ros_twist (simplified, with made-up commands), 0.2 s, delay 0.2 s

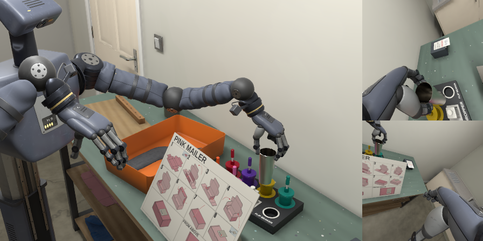R 459 -200 1321, 0 0 -100, 97 26 0, 96, tips 15 -12 123, 21 106 124, 4 106 125, -13 107 122, -28 104 102. L 713 301 1126, -1 0 -100, -100 2 1, 46, tips 16 -15 125, 24 -76 125, 7 -76 125, -10 -43 56, -22 -42 51. Base. Camera 982 -782 1783, -42 79 -44, 89 46 -2

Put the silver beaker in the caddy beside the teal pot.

right_twist: {linear: {x: 0.000, y: 0.000, z: 0.000}, angular: {x: 0.00, y: 0.00, z: 0.00}}
right_gripper: {position: 0.096}
right_thumb: {thumb_x: 0.000, thumb_y: 0.000, thumb_z: 0.000}
right_index: {index_x: 0.000, index_y: 0.000, index_z: 0.000}
right_middle: {middle_x: 0.000, middle_y: 0.000, middle_z: 0.000}
right_ring: {ring_x: 0.000, ring_y: 0.000, ring_z: 0.000}
right_little: {little_x: 0.000, little_y: 0.000, little_z: 0.000}
left_twist: {linear: {x: 0.037, y: -0.033, z: -0.154}, angular: {x: 0.00, y: 0.00, z: -0.25}}
left_gripper: {position: 0.031}
left_thumb: {thumb_x: 0.000, thumb_y: 0.000, thumb_z: 0.000}
left_index: {index_x: 0.000, index_y: 0.000, index_z: 0.000}
left_middle: {middle_x: 0.000, middle_y: 0.000, middle_z: 0.000}
left_ring: {ring_x: 0.000, ring_y: 0.000, ring_z: 0.000}
left_little: {little_x: 0.000, little_y: 0.000, little_z: 0.000}
cmd_vel: {linear: {x: 0.000, y: 0.000}, angular: {z: 0.00}}
